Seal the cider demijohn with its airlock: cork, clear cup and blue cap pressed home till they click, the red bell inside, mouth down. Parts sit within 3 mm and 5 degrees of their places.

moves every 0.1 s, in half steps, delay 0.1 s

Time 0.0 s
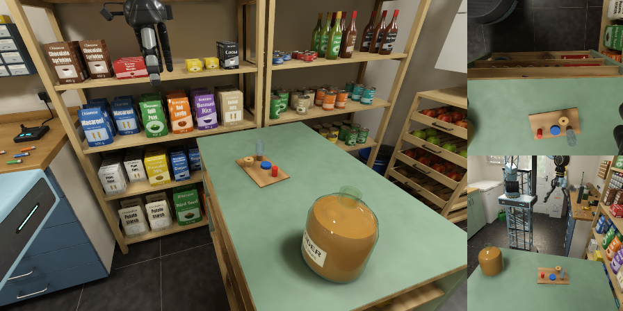C531 R448529413500600500479500598152t500408676i530590678m500590678r470590678e430415308

hold
Ri500503499r500503499
Ri500513494r500513494
Ri500521490r500521490
Ri500528482r500528482
Ri500521485r500521485
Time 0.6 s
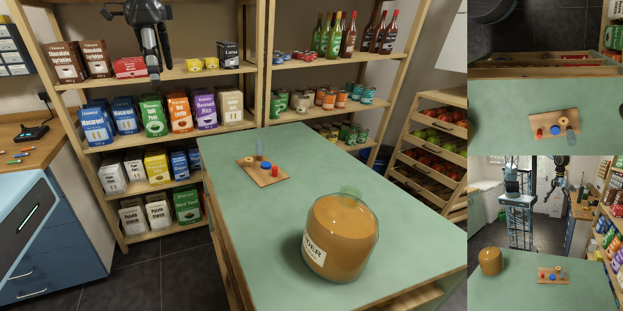C531 R448529413500600500479500598152t500408676i530611668m500590678r470611668e430415308

Ri500512490r500512490
hold
Ri500508494r500508494
Ri500507494r500507494
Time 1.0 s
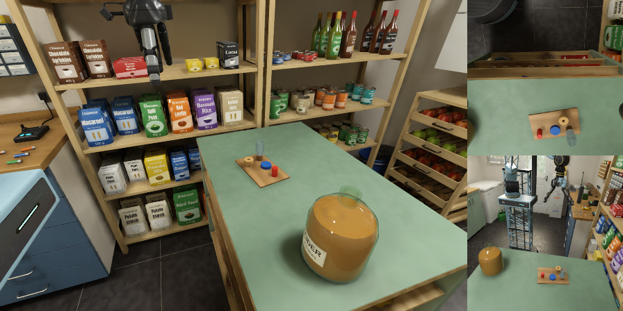C531 R448529413500600500479500598152t500407676i530619662m500590678r470619662e430415308

R510508505t500504500m500497500
R524522513500498500500t500507500m500493500
R543538525500496500500t500510500m500490500
R560554536500494500500t500511500m500489500
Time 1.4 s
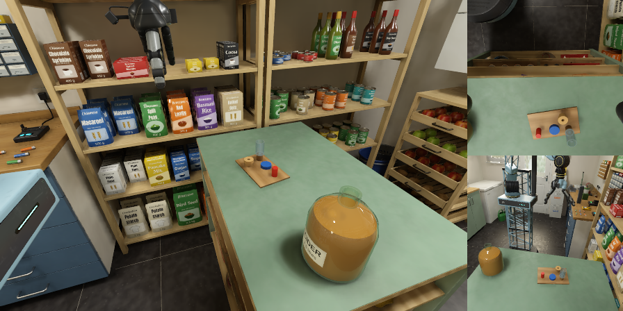C531 R451532415500600500478500598149t500412676i530625657m500585679r470625657e432416309

R569562539502492499500t500510499m500489499
R572568540502490499500t500508499m500489499
R570568541503490501500t500507499m500490499
R570568541503490501500t500506500m500490500
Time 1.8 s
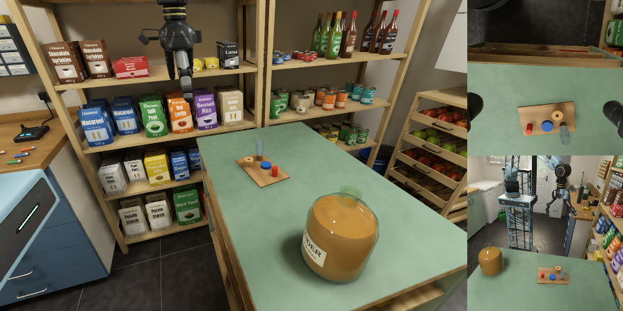C531 R467548424499600500471500596122t500425676i530625657m500569678r470625657e447427322

R572570540504488499500t500507500m500489500
R569570539504488499500t500507500m500488500
R567572538504488499500t500508500m500488500
R567574538502488499500t500509500m500488500
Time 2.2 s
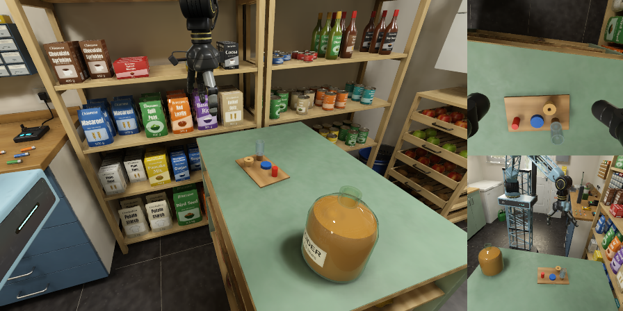C531 R482563433499600501463499593102t500432676i530625657m500556678r470625657e459440332

R567574538502488499500t500509500m500488500
R565576538504488499500t500509500m500488500
R562578537504488499500t500509500m500495500
R559580534504490499500t500509500m500495500
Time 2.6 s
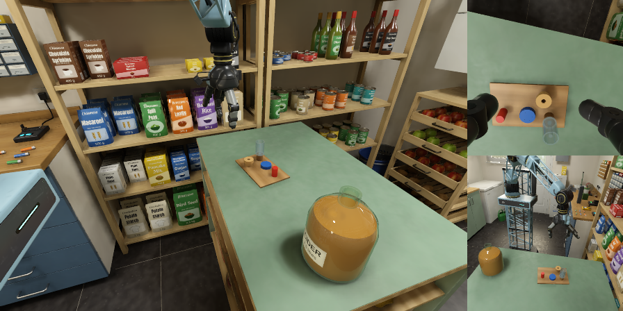C531 R494577440498600501456498590081t500440676i530625657m500544678r470625657e467452339

R559582534504490499500t500510500
R556584533504490499500t500509500
R551586529502490499500t500510500
R545588526502490499500t500503500i500499500m500494500r500499500
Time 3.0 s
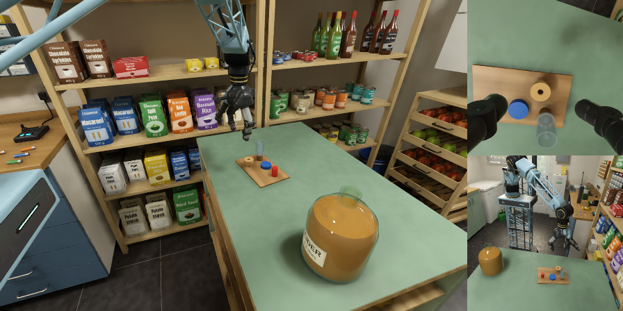C531 R507597447498600501448498586067t500451676i530625657m500541678r470625657e477473348

R537584521504492499500t500512498i500497503m500479496r500497503
R526574514504494499500t500502500i500500499m500500501r500500499
R515556507501496497500t500502500i500501499m500502500r500501499
R508538504501498497500t500500501m500511502
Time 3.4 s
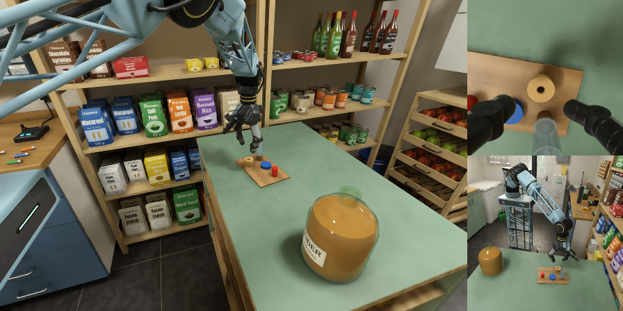C531 R513613451498600502444497583055t500457676i530622660m500535678r470622660e480487353

R501522502i500505496r500505496
Rt500501500i500505496r500505496
hold
Ri500501499m500501500r500501499
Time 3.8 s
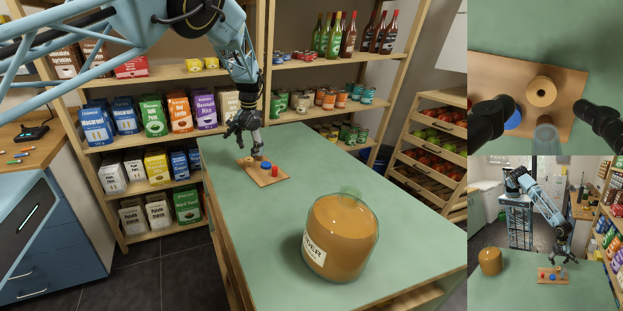C531 R513616451498600502444497583059t500457676i530625657m500540678r470625657e481489354

hold
R502510499
R504528499
R506544500
R504552501
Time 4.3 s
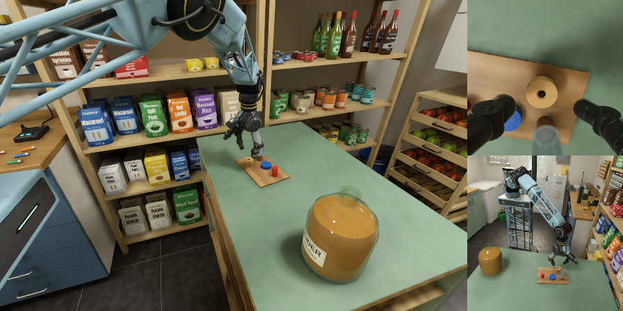C531 R514620451498600502444497583060t500458676i530624658m500540678r470624658e481493355

R503544501
R500534500
R502518499
hold
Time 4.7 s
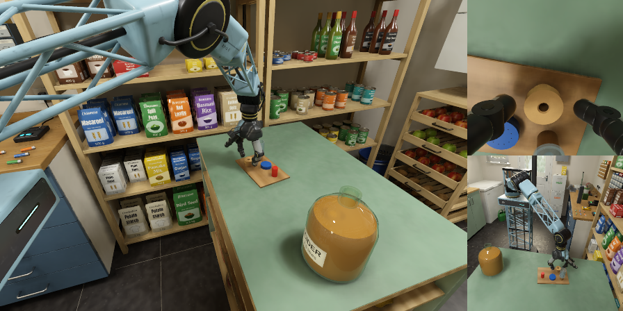C531 R514628451498600502444497583060t500458676i530624658m500540678r470624658e482497356

R500500500
hold
Ri500501499r500501499
Rt500504500m500496500
Rt500507500m500493500
Rt500511500m500489500
